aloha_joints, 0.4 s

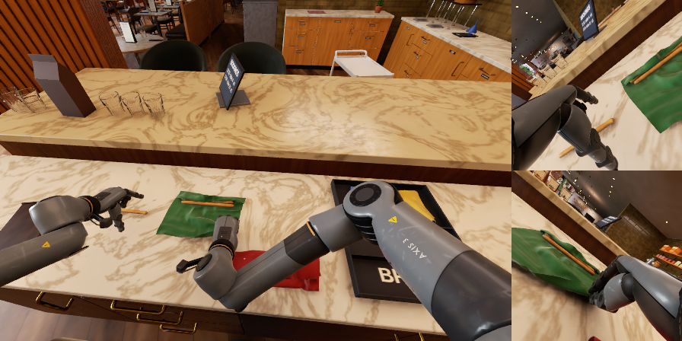R joints 71 10 -114 100 9 -93 131, 440 132 33, 38 1 -92, 92 1 38, 0, tips 16 39 124, 24 51 125, 6 51 125, -13 48 121. L joints -33 84 -6 116 26 -21 56, 461 456 72, 13 0 -99, -99 -1 -13, 70, tips 17 13 122, 29 -104 124, 6 -43 75, -13 -40 67. Torso joints 808. Base. Head 6 46. Camera 130 8 644, 69 7 -72, 10 -100 0
[-0.577, 1.473, -0.104, 2.018, 0.460, -0.365, 0.980, 0.73, 0.017, 0.013, 0.122, 0.029, -0.104, 0.124, 0.006, -0.043, 0.075, -0.013, -0.040, 0.067, 1.246, 0.174, -1.990, 1.738, 0.148, -1.623, 2.289, 0.00, 0.016, 0.039, 0.124, 0.024, 0.051, 0.125, 0.006, 0.051, 0.125, -0.013, 0.048, 0.121, 0.808, 0.000, 0.000, 0.000, 0.098, 0.799]

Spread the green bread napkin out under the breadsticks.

[-0.551, 1.512, -0.126, 1.992, 0.512, -0.357, 0.981, 0.52, 0.017, -0.004, 0.121, 0.028, -0.092, 0.125, 0.006, -0.043, 0.075, -0.013, -0.040, 0.067, 1.247, 0.173, -1.990, 1.737, 0.149, -1.622, 2.288, 0.00, 0.020, 0.066, 0.112, 0.023, 0.035, 0.118, 0.006, 0.043, 0.121, -0.013, 0.049, 0.121, 0.808, 0.000, 0.000, 0.000, 0.098, 0.799]
